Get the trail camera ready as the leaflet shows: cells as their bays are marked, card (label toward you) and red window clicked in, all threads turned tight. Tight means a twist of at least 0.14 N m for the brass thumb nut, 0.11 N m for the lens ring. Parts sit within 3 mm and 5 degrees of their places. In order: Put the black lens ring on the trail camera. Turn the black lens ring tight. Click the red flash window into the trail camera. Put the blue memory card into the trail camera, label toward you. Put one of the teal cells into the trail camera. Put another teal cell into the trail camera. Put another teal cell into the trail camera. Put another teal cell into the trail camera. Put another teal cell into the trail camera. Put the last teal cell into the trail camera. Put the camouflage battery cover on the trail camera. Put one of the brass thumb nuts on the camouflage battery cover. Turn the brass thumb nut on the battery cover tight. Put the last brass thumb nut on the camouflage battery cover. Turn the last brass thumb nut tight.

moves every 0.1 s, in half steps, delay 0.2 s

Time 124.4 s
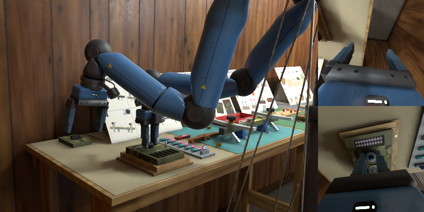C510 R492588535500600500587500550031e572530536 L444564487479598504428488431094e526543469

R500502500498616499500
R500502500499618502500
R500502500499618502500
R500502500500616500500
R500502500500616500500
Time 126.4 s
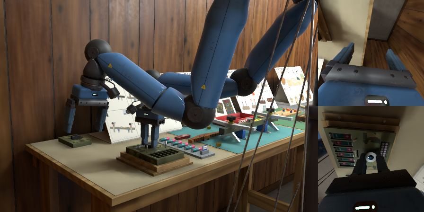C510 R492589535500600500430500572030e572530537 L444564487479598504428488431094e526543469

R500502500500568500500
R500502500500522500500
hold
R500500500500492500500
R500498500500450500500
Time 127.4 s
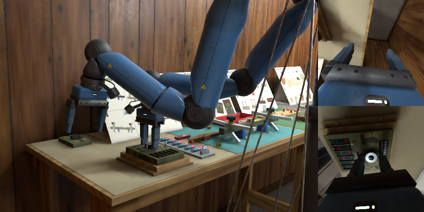C510 R492589535500600500412500548041e572530536 L444564487479598504428488431094e525543469

R500500500500384500500
R500500500500384500500
R500498500500384500500
R500498500500384500500
R502500501500384500500
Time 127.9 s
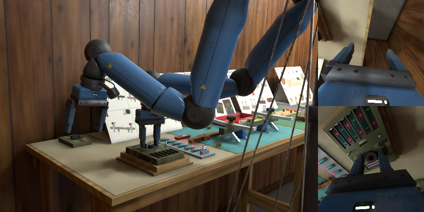C510 R492589535500600500419500442041e572530536 L444564487479598504428488431094e526543469

R502500501500384500500
R501500498500384500500
R501500498500384500500
R500498500502384501500
R500498500502384501500
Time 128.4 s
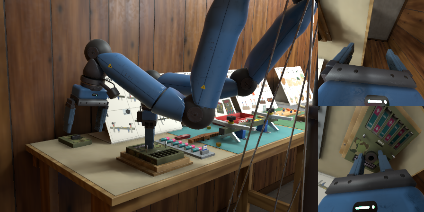C510 R493589535500600500517500401041e572530537 L444564487479598504428488431094e526543469

R500500500500384500500
R500500500500384500500
R500500500500384500500
R500500500502384501500
R500498500502384501500
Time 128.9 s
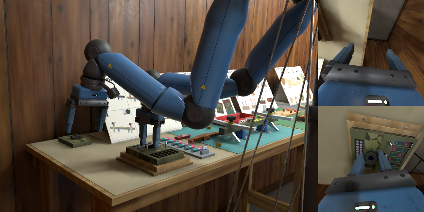C510 R492589535500600500596500473041e572530537 L444564487479598504428488431094e526543469

R501498498500384500500
R500500500500384500500
R500500500500384500500
R500498500500384500500
R500498500502392501485
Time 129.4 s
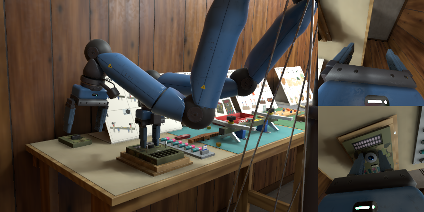C510 R492589535500600500566500575041e572530537 L444564487479598504428488431094e526543469

R500500500502434501500
R502500501500478500500
hold
R500500500
hold
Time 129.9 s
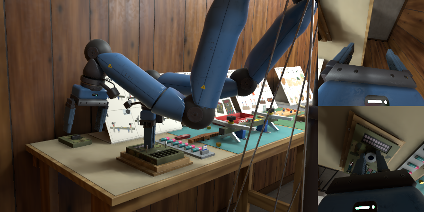C510 R492589535500600500520500598031e572530536 L444564487479598504428488431094e526543469

R500500500500500500494
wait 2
R500500500500550500500
R500500500500600500500
R500500500500614500500
R500500500500616500500
R500500500500616500500
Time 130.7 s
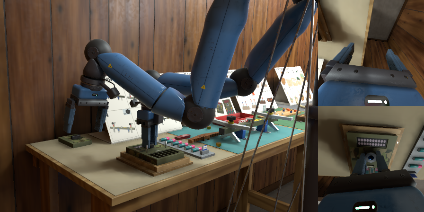C510 R492589535500600500572500569031e572530536 L444564487479598504428488431094e526543469

R500500500499616502500
R500500500499616502500
R500500500500616500500
R500500500500616500500
R500500500499616502500
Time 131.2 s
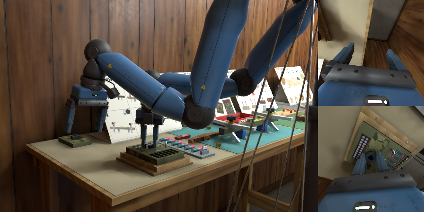C510 R492589535500600500594500465031e572530536 L444564487479598504428488431094e525543469

R500500500499616502500
R500500500500616500500
R500500500500616500500
R500500500500616500500
R500500500500616500500
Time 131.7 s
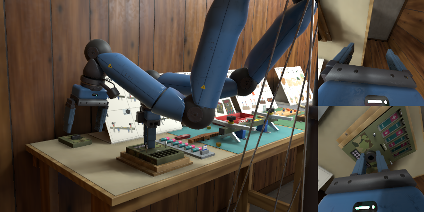C510 R492589535500600500510500400031e572530536 L444564487479598504428488431094e526543469

R500500500499616502500
R501500498499616502500
R501500498500616500500
R500500500500616500500
R500500500500616500500
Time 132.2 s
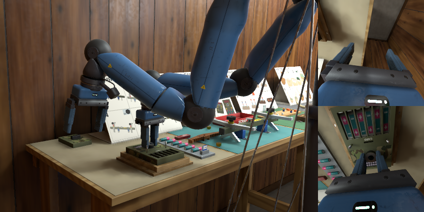C510 R492589535500600500421500439031e572530536 L444564487479598504428488431094e526543469

R500500500499618502500
R500500500499616502500
R500500500498616499500
R500500500500616500500
R500500500500616500500
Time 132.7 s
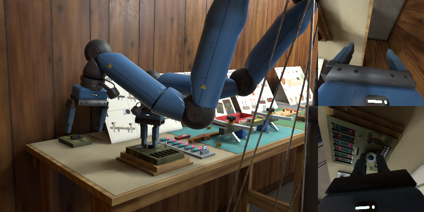C510 R492589535500600500416500555031e572530536 L444564487479598504428488431094e526543469

R500500500500608500511
R500500500500566500500
R500500500500522500500
hold
hold
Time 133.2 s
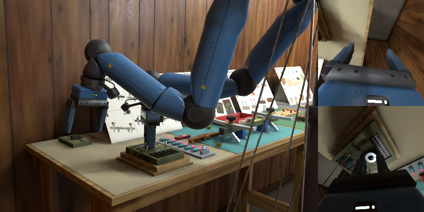C510 R492589535500600500476500597042e572530536 L444564487479598504428488431094e526543469

hold
R500498500500492500500
R500498500500450500500
R500500500500406500500
R500500500500388500500
R503500499500384500500
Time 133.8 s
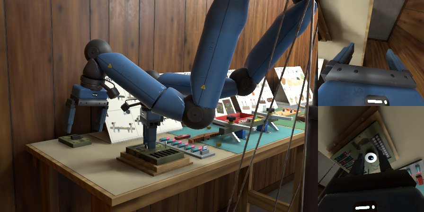C510 R492589535500600500451500587042e572529536 L444564487479598504428488431094e526543469

R503500499500384500500
R500500500500384500500
R500498500500384500500
R500498500500384500500
R500500500500384500500
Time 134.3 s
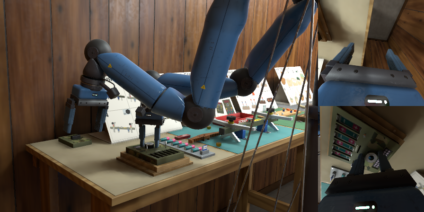C510 R492589535500600500400500494042e572530536 L444564487479598504428488431094e526543469

R500500500500384500500
R500500500500384500500
R500500500500384500500
R500498500500384500500
R500498500500384500500
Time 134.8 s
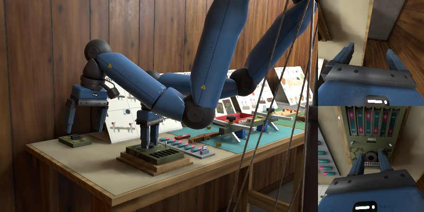C510 R492589535500600500462500407042e572530536 L444564487479598504428488431094e526543469

R500500500500384500500
R500500500500384500500
R500498500502384501500
R502500501502384501500
R503500499500384500500
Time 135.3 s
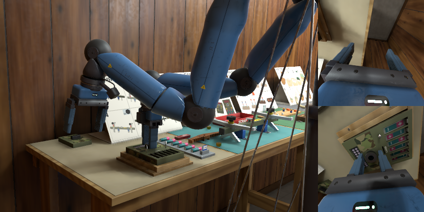C510 R492589535500600500567500426042e572530536 L444564487479598504428488431094e526543469

R500500500500384500500
R500500500500384500500
R500498500500384500500
R500498500500384500500
R500500500502384501500
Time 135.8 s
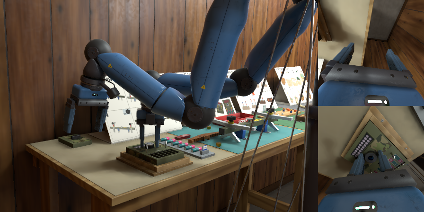C510 R492589535500600500596500528042e572530537 L444564487479598504428488431094e526543469

R500500500502384501500
R500500500500392500485
R500498500500434500500
R500498500500478500500
hold
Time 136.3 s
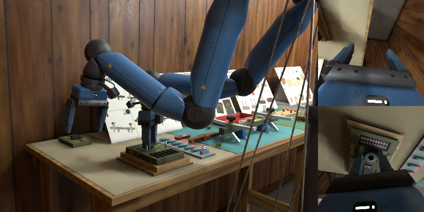C510 R492589535500600500524500597042e572530536 L444564487479598504428488431094e526543469

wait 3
R502500501500500500494
hold
hold
R500500500500550500500
R500500500500600500500
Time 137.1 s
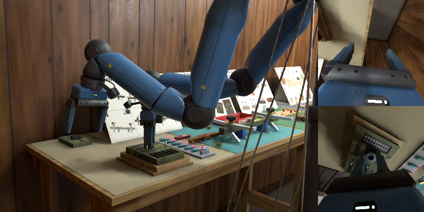C510 R492589535500600500520500598031e572530536 L444564487479598504428488431094e525543469

R500500500500614500500
R500500500500616500500
R500500500500616500500
R500500500500616500500
R500500500499616502500
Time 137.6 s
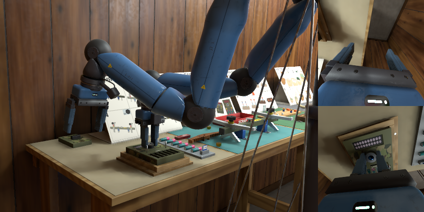C510 R492589535500600500591500541031e572530536 L444564487479598504428488431094e526543469

R500500500499616502500
R500500500500616500500
R500500500500616500500
R500500500500616500500
R500500500500616500500
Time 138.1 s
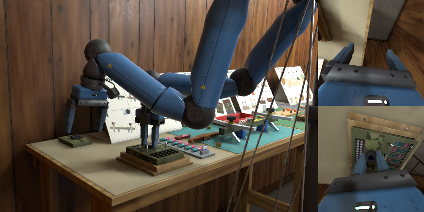C510 R492589535500600500577500436031e572530536 L444564487479598504428488431094e526543469

R500500500499616502500
R500500500499616502500
R500500500500618500500
R500500500500616500500
R500500500500616500500
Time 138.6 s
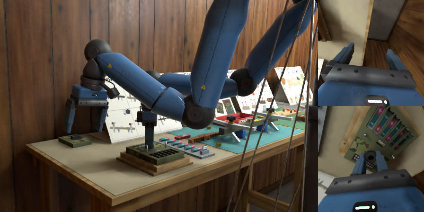C510 R492589535500600500476500403031e572530536 L444564487479598504428488431094e526543469

R500500500500616500500
R500500500500616500500
R500500500500616500500
R500500500499616502500
R500500500499616502500
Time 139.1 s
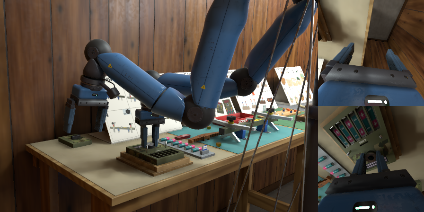C510 R492589535500600500402500479031e572530536 L444564487479598504428488431094e526543469

R500500500500616500500
R500500500500616500500
R500500500499616502500
R500500500499608502511
R500500500500566500500
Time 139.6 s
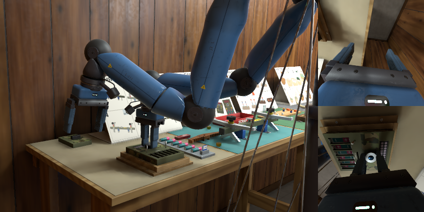C510 R492589535500600500439500579031e572530536 L444564487479598504428488431094e526543469

R500500500500522500500
hold
hold
hold
R500500500500492500500
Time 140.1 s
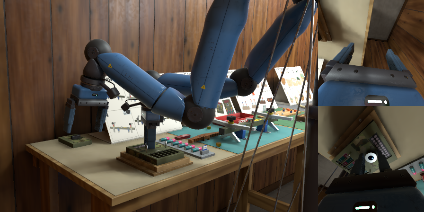C510 R492589535500600500476500597042e572530537 L444564487479598504428488431094e526543469

R501500498500454500500
R500498500500414500500
R502498501500398500500
R500500500500394500500
R500500500500394500500
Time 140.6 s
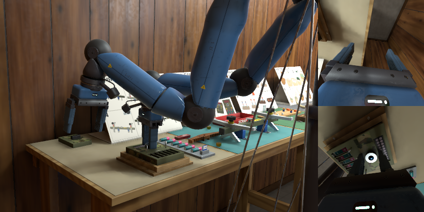C510 R492589535500600500436500577042e572530537 L444564487479598504428488431094e526543469

R500498500500394500500
R500500500502394501500
R500500500502394501500
R503500499500394500500
R502500501500392500500
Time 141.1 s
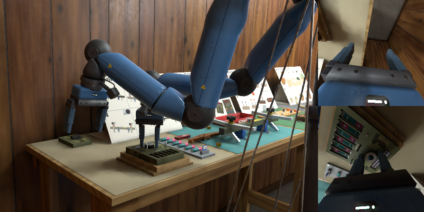C510 R492589535500600500401500485042e572530536 L444564487479598504428488431094e526543469

R500500500500392500500
R500498500500402500483
R500498500500440500500
R500500500500480500500
hold
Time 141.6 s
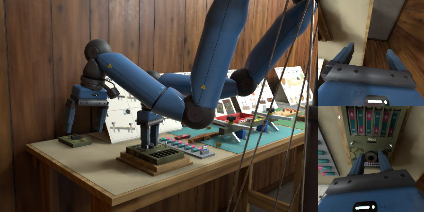C510 R492589535500600500455500410042e573530537 L444564487479598504428488431094e526543469

hold
hold
hold
R500498500500500500493
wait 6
R500496500500540500500
R500496500500580500500
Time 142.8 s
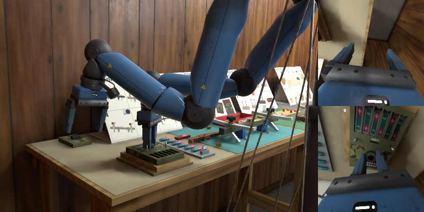C510 R492589535500600500459500409030e572530537 L444564487479598504428488431094e526543469

R500498500500592500500
R501498498500592500500
R501496498500592500500
R500496500500592500500
R500498500498588499500
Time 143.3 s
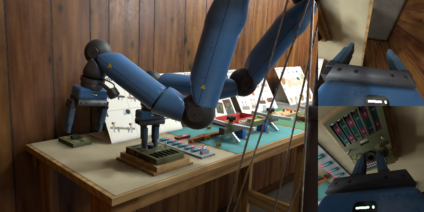C510 R492589535500600500405500470030e572530536 L444564487479598504428488431094e525543469

R500498500497582501500
R500496500499574502500
R500496500500566500500
R500498500500558500500
R500498500500554500500
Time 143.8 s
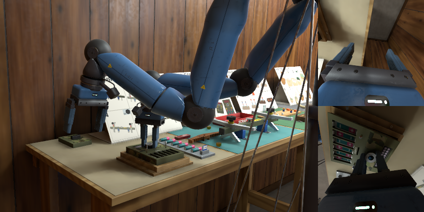C510 R492589535500600500409500542031e572530536 L444564487479598504428488431094e525543469

R500498500500546500500
R500498500500536500500
R500498500500520500500
R500498500500506500490
hold
